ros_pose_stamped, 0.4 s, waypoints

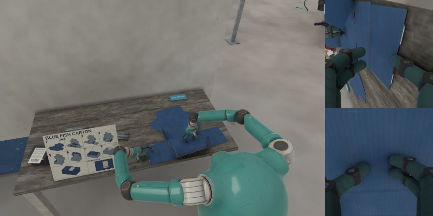R 521 -38 18, 1 0 -100, 1 100 0, 32, tips 0 -25 144, 12 24 145, -12 25 145. L 501 287 35, 6 -80 -59, -2 59 -81, 38, tips 0 28 145, 12 -28 146, -12 -27 146. Base. Camera -284 518 1236, 67 -28 -69, -37 -93 2
right_pose: {position: {x: 0.5212, y: -0.0381, z: 0.0183}, orientation: {x: 0.007, y: 1.000, z: 0.001, w: 0.006}}
right_gripper: {position: 0.0323}
right_thumb: {thumb_x: 0.0000, thumb_y: -0.0247, thumb_z: 0.1441}
right_index: {index_x: 0.0115, index_y: 0.0242, index_z: 0.1452}
right_middle: {middle_x: -0.0115, middle_y: 0.0252, middle_z: 0.1455}
left_pose: {position: {x: 0.5007, y: 0.2869, z: 0.0346}, orientation: {x: -0.022, y: 0.892, z: -0.452, w: 0.022}}
left_gripper: {position: 0.0383}
left_thumb: {thumb_x: 0.0000, thumb_y: 0.0277, thumb_z: 0.1450}
left_index: {index_x: 0.0115, index_y: -0.0282, index_z: 0.1465}
left_middle: {middle_x: -0.0115, middle_y: -0.0274, middle_z: 0.1465}
base: {forward: 0.0000, left: 0.0000, turn_left: 0.000}

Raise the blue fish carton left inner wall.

right_pose: {position: {x: 0.5199, y: -0.0406, z: 0.0093}, orientation: {x: 0.007, y: 1.000, z: -0.003, w: 0.003}}
right_gripper: {position: 0.0378}
right_thumb: {thumb_x: 0.0000, thumb_y: -0.0276, thumb_z: 0.1452}
right_index: {index_x: 0.0115, index_y: 0.0272, index_z: 0.1464}
right_middle: {middle_x: -0.0115, middle_y: 0.0274, middle_z: 0.1467}
left_pose: {position: {x: 0.4999, y: 0.2736, z: 0.0569}, orientation: {x: -0.021, y: 0.890, z: -0.455, w: 0.019}}
left_gripper: {position: 0.0311}
left_thumb: {thumb_x: 0.0000, thumb_y: 0.0301, thumb_z: 0.1459}
left_index: {index_x: 0.0115, index_y: -0.0281, index_z: 0.1464}
left_middle: {middle_x: -0.0115, middle_y: -0.0276, middle_z: 0.1465}
base: {forward: 0.0000, left: -0.0001, turn_left: -0.001}
